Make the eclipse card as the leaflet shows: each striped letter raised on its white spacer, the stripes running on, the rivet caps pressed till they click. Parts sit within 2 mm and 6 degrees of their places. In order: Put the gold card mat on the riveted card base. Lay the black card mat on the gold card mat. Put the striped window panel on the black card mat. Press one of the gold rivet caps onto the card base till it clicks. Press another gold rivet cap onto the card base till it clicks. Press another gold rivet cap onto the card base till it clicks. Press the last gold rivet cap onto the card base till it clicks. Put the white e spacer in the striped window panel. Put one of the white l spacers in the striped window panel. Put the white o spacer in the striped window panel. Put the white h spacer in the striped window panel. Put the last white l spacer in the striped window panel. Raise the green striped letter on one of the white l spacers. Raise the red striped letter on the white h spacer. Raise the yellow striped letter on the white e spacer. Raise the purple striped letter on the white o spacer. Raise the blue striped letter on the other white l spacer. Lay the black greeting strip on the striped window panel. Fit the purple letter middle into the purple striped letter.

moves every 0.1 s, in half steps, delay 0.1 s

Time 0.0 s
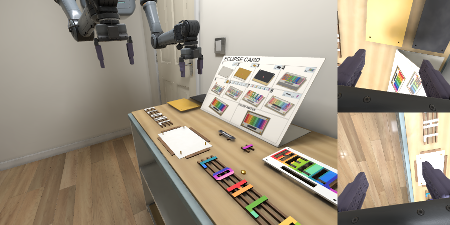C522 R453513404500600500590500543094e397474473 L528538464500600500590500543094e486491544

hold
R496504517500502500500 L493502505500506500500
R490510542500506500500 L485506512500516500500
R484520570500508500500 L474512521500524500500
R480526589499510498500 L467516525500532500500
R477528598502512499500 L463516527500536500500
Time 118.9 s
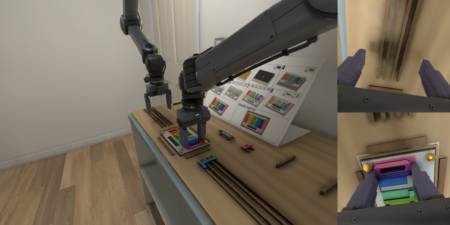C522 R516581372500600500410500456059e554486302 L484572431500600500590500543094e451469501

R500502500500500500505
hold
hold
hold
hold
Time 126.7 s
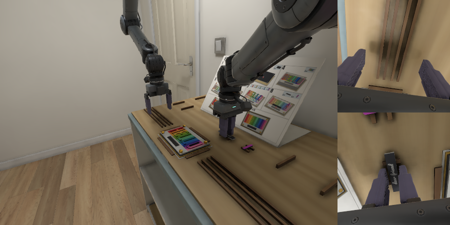C522 R549581383500600500410500457014e545487302 L484572431500600500590500543094e451469501

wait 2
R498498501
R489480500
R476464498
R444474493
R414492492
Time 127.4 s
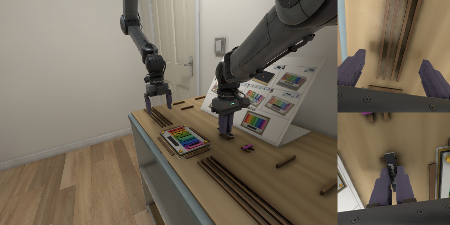C522 R546577383500600500409500457014e546486300 L485572431500600500590500543094e451469501

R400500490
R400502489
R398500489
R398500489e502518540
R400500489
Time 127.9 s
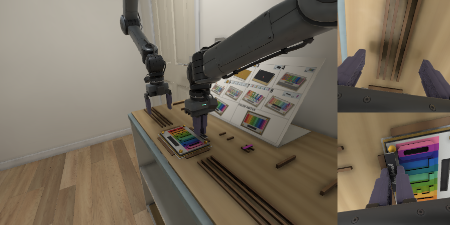C522 R518576380500600500409500458014e555489307 L485572431500600500590500543094e451469501

R404500489
R429508493
R456514497
R478510498
hold
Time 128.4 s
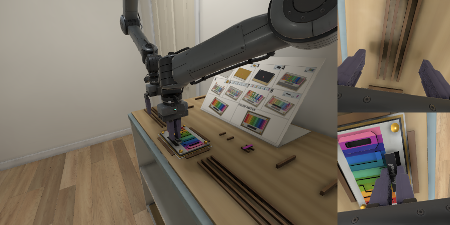C522 R499578378500600500409500457014e550492315 L484572431500600500590500543094e451469501

hold
hold
R500508500
R500516500
R501514502
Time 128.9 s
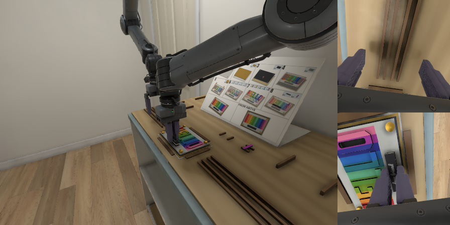C522 R498580378500600500409500458014e549492314 L484572431500600500590500543094e451469501

hold
R501504502
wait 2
R499502503
hold
R498502505503502501500
R496500506
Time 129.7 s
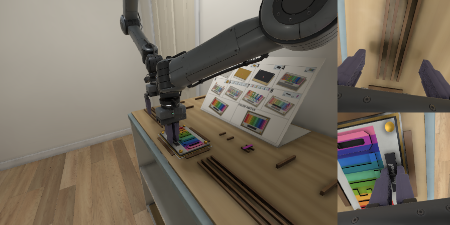C522 R498581378500600499409500458014e549492315 L485572431500600500590500543094e451469501

R496502506
hold
R500504500
hold
hold
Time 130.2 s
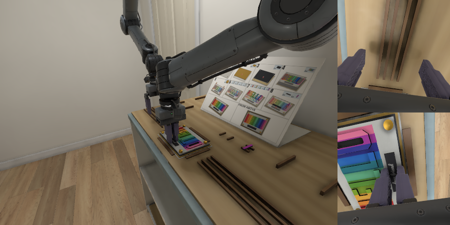C522 R498581378500600500409500458014e548492315 L484572431500600500590500543094e451469501

hold
R501500502500500500510
R500500500500500500506
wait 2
R504488500
R512466498
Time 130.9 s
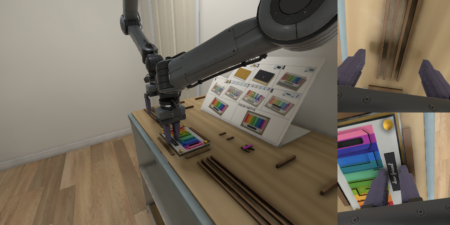C522 R498581378500600500409500458020e548492315 L484572431500600500590500543094e451469501

R535462491500500500536
R568480481
R593496476
R599500474
R599500474
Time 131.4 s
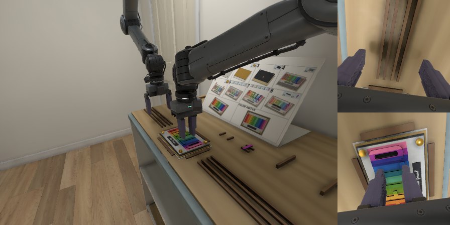C522 R517575374500600500409500458044e557486302 L485572431500600500590500543094e451469501

R600500475
R598500476
R598500476502498499500
R600500475
R600502475
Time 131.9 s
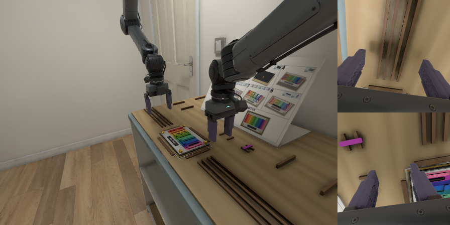C522 R544575367500600501410500457056e554476288 L484572431500600500590500543094e451469501

R584504479
R560508484
R535508491
R514506497
hold
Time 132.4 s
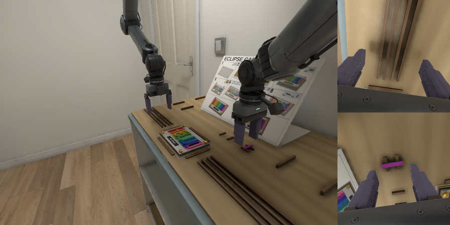C522 R558576363500600501410500457056e551475286 L484572431500600500590500543094e451469501

R500500500
hold
R500506500498500501492
R502518499497500499500
R503522501
R500520500
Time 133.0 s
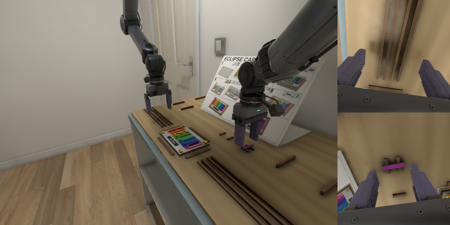C522 R558578363500600500410500457056e552476287 L484572431500600500590500543094e451469501

R498514501
R498506501
hold
R500500500500500500460
R500500500500500500460
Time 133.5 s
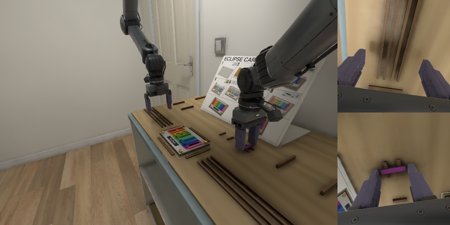C522 R558581363500600499410500457041e552477288 L484572431500600500590500543094e451469501

R500500500500500500490
R500500500500500500490
R498496501500500500490
R490478502
R474462505
R440472512
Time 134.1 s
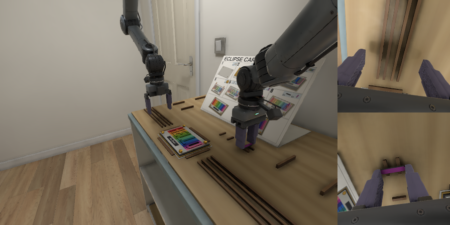C522 R557579363500600500410500457040e552476288 L485572432500600500590500543094e451469501

R409490519
R393498521
R392500519
R392500519
R397502517
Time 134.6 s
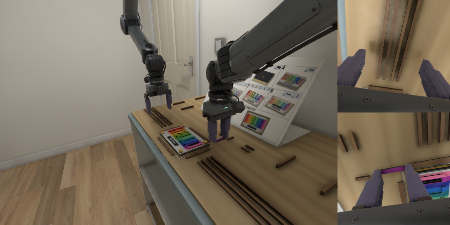C522 R534575368500600499410500457040e557479291 L484572431500600500590500543094e451469501

R419508513
R448512509
R476508505
R492504501
R500500500
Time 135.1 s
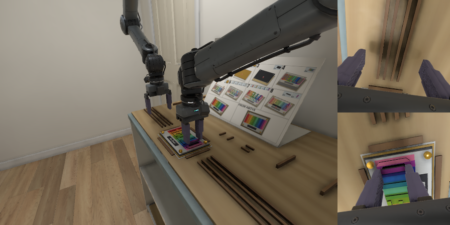C522 R516577371501600499410500457040e556486302 L484572432500600500590500543094e451469501

hold
R500502500
R498510501501502502500
R498516501
R498516501
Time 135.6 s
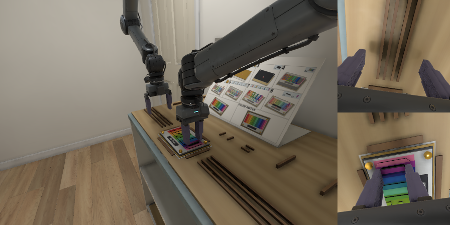C522 R515579371500600500409499458040e554486301 L484572431500600500590500543094e451469501

R501510502
hold
hold
R500500500500500500510
R500500500500502500506
hold
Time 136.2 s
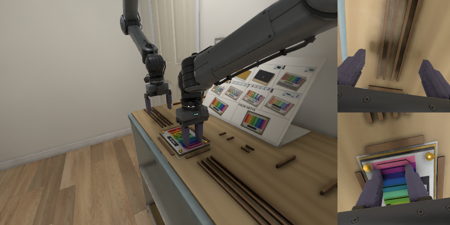C522 R515581372500600500409500459044e554486302 L484572431500600500590500543094e451469501

hold
R500498500
R499482498
R500460500
R501438502
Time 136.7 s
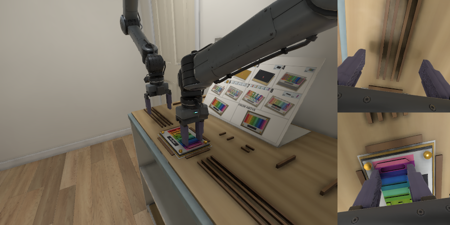C522 R515576371500600500409500459046e556486301 L484572431500600500590500543094e451469501

R502426499500498500540
R509436479500498500540
R518454461500500500540
R518476457500500500540
R515494467500500500540
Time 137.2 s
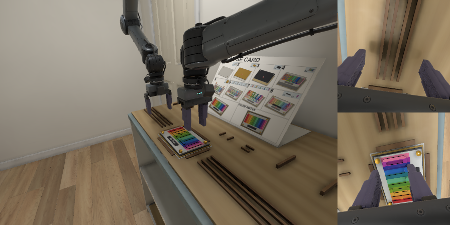C522 R518562366499600500409500458054e568483302 L485572431500600500590500543094e451469501

R508500482500500500533
hold
hold
hold
hold
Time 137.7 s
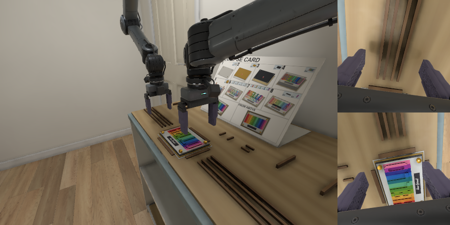C522 R519562363499600501409500458094e570480298 L484572431500600500590500543094e451469501

hold
hold
hold
hold
hold
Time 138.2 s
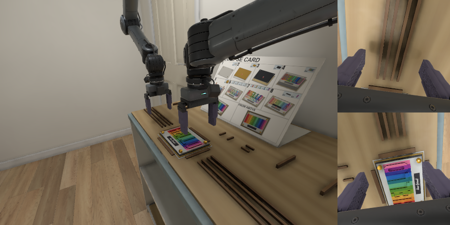C522 R519562363499600501409500458094e570480298 L484572431500600500590500543094e451469501

hold
hold
